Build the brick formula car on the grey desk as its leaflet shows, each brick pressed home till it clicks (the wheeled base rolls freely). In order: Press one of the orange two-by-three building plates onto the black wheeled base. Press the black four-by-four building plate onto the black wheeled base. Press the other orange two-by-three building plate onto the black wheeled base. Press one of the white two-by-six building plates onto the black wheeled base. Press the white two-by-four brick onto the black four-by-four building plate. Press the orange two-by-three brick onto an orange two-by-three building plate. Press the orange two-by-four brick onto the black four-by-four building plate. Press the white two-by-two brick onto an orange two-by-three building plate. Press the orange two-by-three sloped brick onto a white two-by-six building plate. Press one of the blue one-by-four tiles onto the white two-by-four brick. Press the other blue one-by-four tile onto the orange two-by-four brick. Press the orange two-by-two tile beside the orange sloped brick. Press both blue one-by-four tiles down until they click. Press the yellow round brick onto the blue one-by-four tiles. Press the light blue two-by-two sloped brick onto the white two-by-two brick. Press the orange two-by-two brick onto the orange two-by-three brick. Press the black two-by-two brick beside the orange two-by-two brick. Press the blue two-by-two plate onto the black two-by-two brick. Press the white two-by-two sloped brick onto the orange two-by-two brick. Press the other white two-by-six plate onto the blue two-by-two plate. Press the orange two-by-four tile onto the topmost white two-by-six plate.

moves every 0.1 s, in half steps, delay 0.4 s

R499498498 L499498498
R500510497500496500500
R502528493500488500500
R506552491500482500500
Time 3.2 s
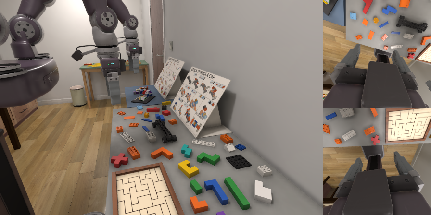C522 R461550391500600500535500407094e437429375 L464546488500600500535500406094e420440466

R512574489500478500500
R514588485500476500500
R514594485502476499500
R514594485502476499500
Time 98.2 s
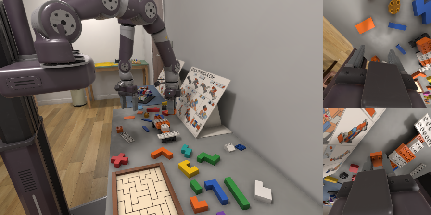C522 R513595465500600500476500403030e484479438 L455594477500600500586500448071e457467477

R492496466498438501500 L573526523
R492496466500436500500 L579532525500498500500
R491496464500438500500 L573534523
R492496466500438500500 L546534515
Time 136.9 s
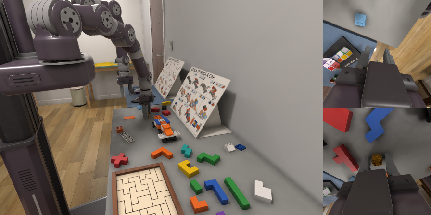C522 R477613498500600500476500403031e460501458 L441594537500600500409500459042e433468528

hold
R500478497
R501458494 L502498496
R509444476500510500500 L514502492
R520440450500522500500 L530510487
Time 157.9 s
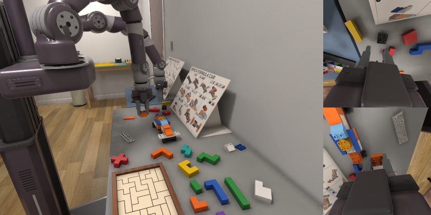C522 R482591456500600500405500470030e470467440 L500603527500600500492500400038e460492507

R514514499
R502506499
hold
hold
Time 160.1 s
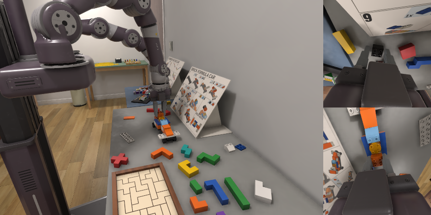C522 R497595456500600499405500469030e478474438 L503613526499600500494500400044e460505505

hold
hold
hold
hold
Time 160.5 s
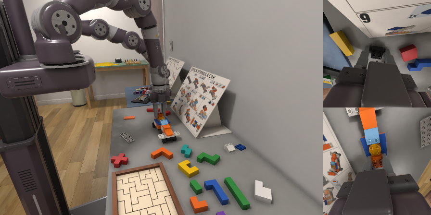C522 R497596456500600499405500469030e479474438 L503615525500600500494500400044e460507505

hold
R500500497 L499498498500500500460
R499502496 L499498498500500500460
R498504497 L499496498500500500464
R498504497
R499504498
R499504498
R498508497
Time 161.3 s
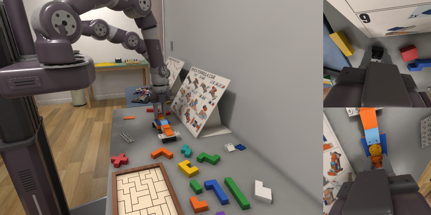C522 R497597456500600500405500469030e479475438 L503615525499600500494500400031e460507505

R496516495
R495522494
R494526492
R493526490501500502500
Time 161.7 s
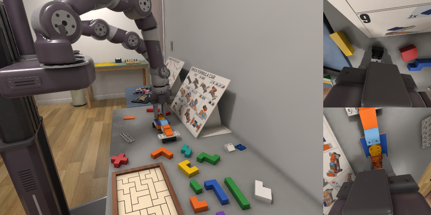C522 R497598456500600500405500469030e479476438 L503614525500600500494500400031e460507505

R494524492
R495514494 L502500499
R498502497
R499500498
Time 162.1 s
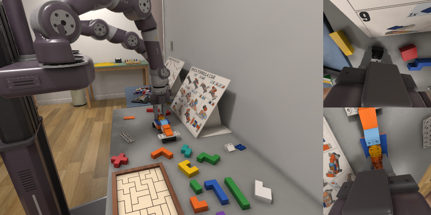C522 R497599456501600500405501469030e479477438 L503614525500600500494500400031e460507505

hold
hold
R496500498500500500510
R498500497500500500508
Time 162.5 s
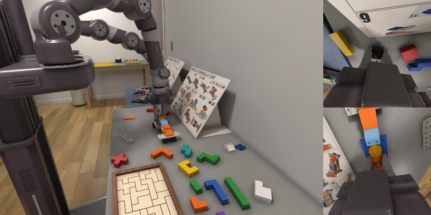C522 R497598456500600500405500469030e479476438 L503615525500600500494500400031e460507505

R499500498
hold
hold
hold
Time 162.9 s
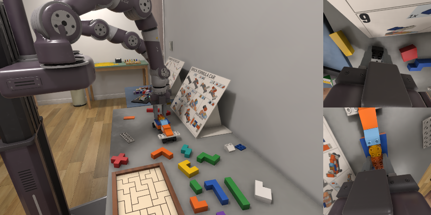C522 R497599456500600500405500469040e479476438 L503614525500600500494500400031e460507505

hold
R499498498
hold
hold
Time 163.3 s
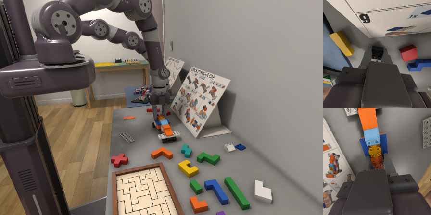C522 R497599456500600500405500469038e479476438 L503614525499600500494500400031e460507505

R499484498 L499480498
R501468494500498500500 L498460497
R508462481500488500500 L497436490500506500500
R518464464500474500500 L498420481500516500500
R525476453500458500500 L497418470500532500500
R528488448500444500500 L498424464500546500500
R532494443500440500500 L499440468500546503500
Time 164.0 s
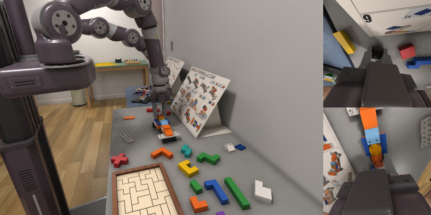C522 R498594455500600500406500467038e479471436 L503609525500600500494500400031e460497505

R532496443500442500500 L499460478500538503500
R525496453500446500500 L499478488498524501500
R516496468500454500500
R508498484500474500500
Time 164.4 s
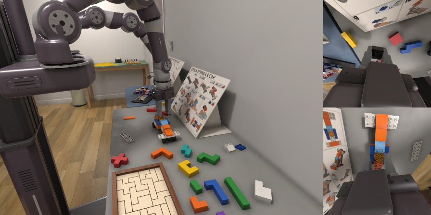C522 R504590445500600500423500437038e484468428 L503592519501600500468501405031e460481501

hold
hold
hold
hold
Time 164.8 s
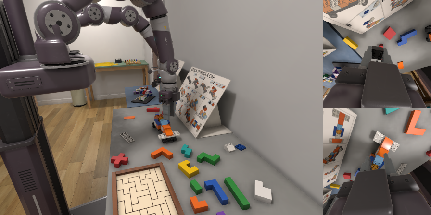C522 R509589436500600501451501413038e488467422 L503588517500600500455499411031e460479500

hold
R497498500
hold
hold
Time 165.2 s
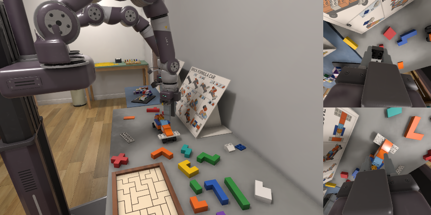C522 R509590436500600501451500413038e487467422 L503588517500600500455499411031e460479500

R497498500 B500499501
B498493508
B495481521
L499496496502500499500 B492467536
B490456547
B489448556
R500500497500500500500 B488443562
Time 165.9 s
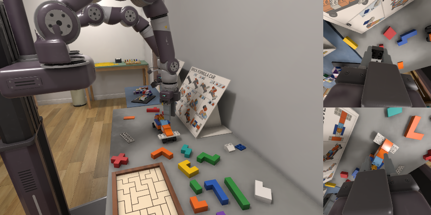C522 R509590437500600500453500412038e488467421 L502589517500600499456499410031e459479498

B488441564
B488445561
B489450555
B491459545
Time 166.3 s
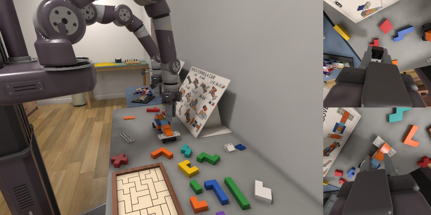C522 R510589433500600501467500406038e493467415 L491588511500600500471500404031e451478486

B493470533
B496484519
R495498504
hold
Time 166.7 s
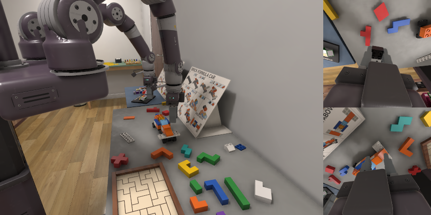C522 R513590430500600500484500401038e498467410 L480588504500600500488500401031e445479472

hold
hold
hold
hold
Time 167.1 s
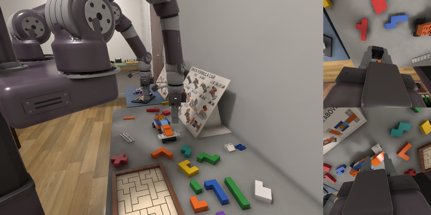C522 R514590430500600500489500401038e499467409 L477588502500600500493500400031e444479470

hold
hold
R515502494500492500500 L504498485500520500500
R535506486500486500500 L512498466500540500500
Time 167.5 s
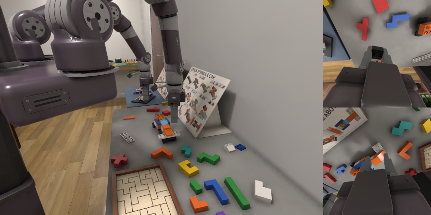C522 R514590430500600500489500401038e499467409 L477588502500600500493500400031e444478470

R559510478500482500500 L523498445500552500500
R579512472500478500500 L530498430500560500500
R587516469500476500500 L532498420500562500500
R591516468500476500500 L533498417500564500500
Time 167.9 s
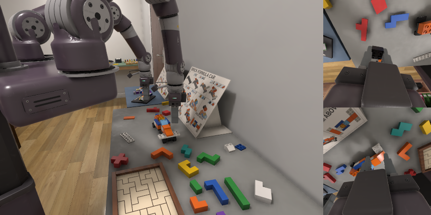C522 R516590429500600500493500400038e502468408 L478589500500600500482500402031e445477468

R593516467500476497500 L533498417498564501500
R593516467500476497500 L534498419497564500500
R591516468500476500500 L531504421497564500500
R591516468500476497500 L527510429499560498500
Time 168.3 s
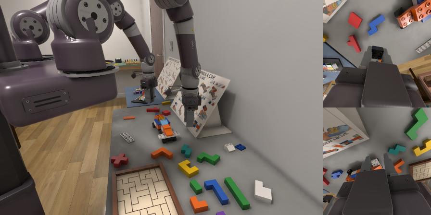C522 R534594423499600500510500400038e513475401 L485588484500600501441500419031e451475459

R594518469502476493500 L518518451500540500500
R591518471504478489500 L507522477500516500500
R588520473505476486500 L501516492499506498500
R582522476505478486500
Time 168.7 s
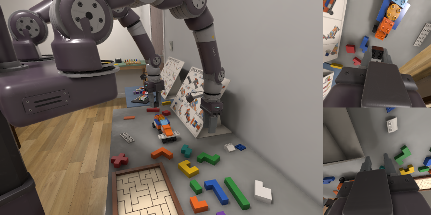C522 R554598416499600500528500404038e523484394 L492589467500600500410500457031e457475449

R555526483503486490500
R527526492502492493506
R510516497
R500506500
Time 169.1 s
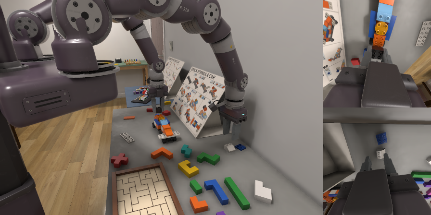C522 R575602410505600503545501411038e530495386 L494593462500600500405500470031e459478447

hold
hold
hold
hold
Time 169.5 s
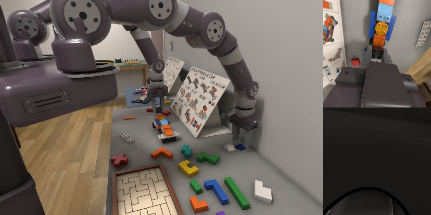C522 R581607408508600505549500413044e530501385 L494593462500600500405500470031e459477447

L497500500
R497496500 L496500501
hold
hold
hold
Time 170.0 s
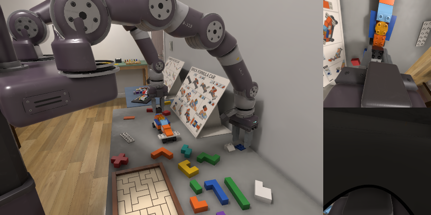C522 R581608408509600505549500413044e530501385 L494593462500600500405500470031e459478447

R495504506 L495498504
R494510509 L493502508
R495518506 L494512505500498500500
R497522502 L496520501
R497520500500500500500 L499518498
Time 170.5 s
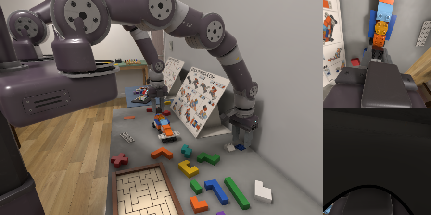C522 R581608408509600505549500413044e530502385 L494593462500600500405500470031e459478447

R496514498 L498512497
R497506500 L498508497
R497500500
R497498500
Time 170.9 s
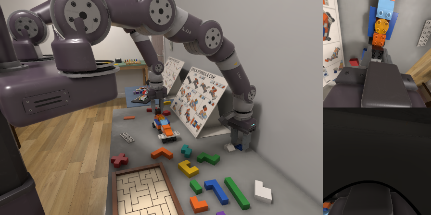C522 R580612410508600505549500413044e529508385 L493597463500600500405499469031e459481448

hold
hold
hold
hold
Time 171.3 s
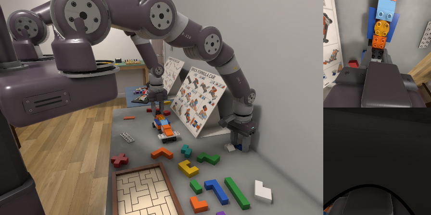C522 R580614410508600505549500413044e529509385 L494598463500600500405500469031e459482448

hold
R497498500500500500460 L499500498
R497498500500500500460
R497496500500500500460 L499500498
R497496500500500500490 L499500498
R497496500500500500490 L497500500
R497496500500500500490 L497502500
L497502500
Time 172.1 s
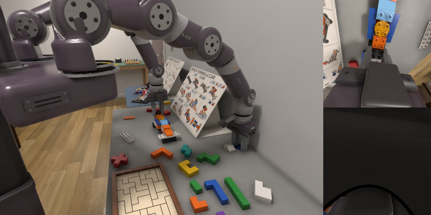C522 R580614410508600505549500413031e529509385 L494599463500600500405500469031e459482448

L497502500
L497508500
L493516498
L490524497
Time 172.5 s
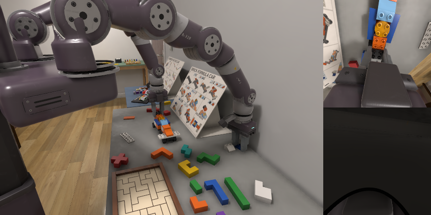C522 R580614410508600505549500413031e529509385 L494599463500600500405500469031e459483448

L489530498
L489528498
L490526497
L493514498
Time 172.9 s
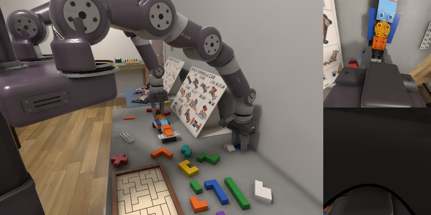C522 R580614409508600505549500413031e529510385 L494600462500600500405501469031e460484448

L497502500
L497500500
hold
hold
